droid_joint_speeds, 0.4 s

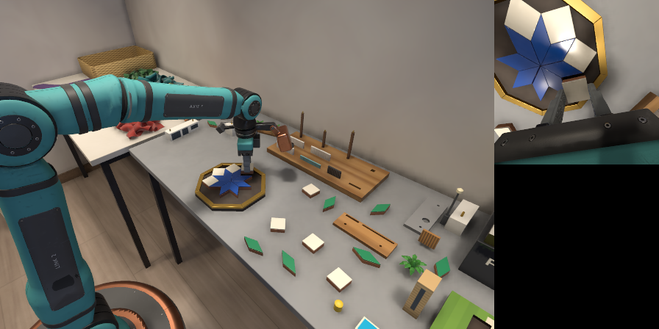R joints -23 4 106 0 70 47, 637 241 58, 0 0 -100, 41 91 0, 40. Base. Camera 387 -508 637, 25 77 -59, 94 -35 -5

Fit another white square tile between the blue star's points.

[0.00, 0.00, 0.06, 0.00, -0.05, 0.03, 0.67, 0.000, 0.000, 0.000]
